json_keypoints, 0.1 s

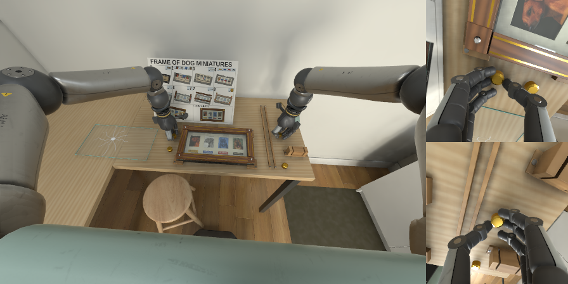R 632 -289 27, 0 -2 -100, 44 -90 2, 17, tips 0 -17 144, 23 11 146, 0 18 147, -23 7 145. L 595 240 24, 3 0 -100, -98 -21 -3, 18, tips 0 18 144, 23 -11 146, 0 -17 147, -23 -6 145. Base. Head 4 54. Camera 130 5 644, 58 4 -82, 7 -100 0
{"right": {"points": [631.5, -286.5, 147.5, 623.8, -272.2, 27.1, 640.2, -305.9, 27.9], "thumb": [0.0, -16.7, 144.2], "index": [23.0, 11.2, 145.7], "middle": [0.0, 18.4, 147.0], "ring": [-23.0, 6.8, 144.7]}, "left": {"points": [592.0, 240.0, 144.1, 576.9, 235.8, 23.6, 614.0, 243.8, 24.7], "thumb": [0.0, 18.4, 144.4], "index": [23.0, -11.1, 145.7], "middle": [0.0, -17.2, 146.7], "ring": [-23.0, -6.2, 145.4]}, "base": [0.0, 0.0, 0.000], "head": [0.070, 0.951]}

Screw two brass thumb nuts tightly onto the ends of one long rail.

{"right": {"points": [631.7, -283.6, 175.7, 627.4, -276.2, 55.5, 637.0, -295.9, 55.9], "thumb": [0.0, -7.7, 140.6], "index": [23.0, 8.3, 144.7], "middle": [0.0, 9.1, 144.3], "ring": [-23.0, 7.4, 144.9]}, "left": {"points": [591.4, 239.7, 163.9, 583.7, 237.2, 43.6, 606.0, 242.0, 44.3], "thumb": [0.0, 13.8, 142.9], "index": [23.0, -8.7, 144.9], "middle": [0.0, -11.2, 144.7], "ring": [-23.0, -6.7, 145.7]}, "base": [0.0, -0.1, 0.000], "head": [0.068, 0.950]}
